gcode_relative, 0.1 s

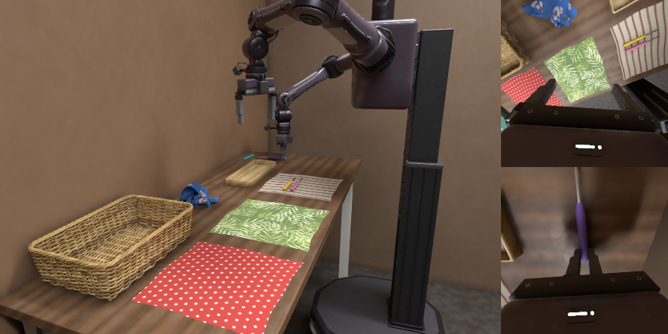R 472 -337 17, 0 0 -100, -1 -100 0, 14. L 405 280 312, 0 0 -100, -57 -82 0, 110. Base. Camera 49 1356 489, 32 -90 -29, -95 -33 -3

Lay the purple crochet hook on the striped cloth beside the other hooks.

T1 G91 G1 X-2.0 Y-0.1 Z8.0 A0.0 B0.0 C0.0 S10.7
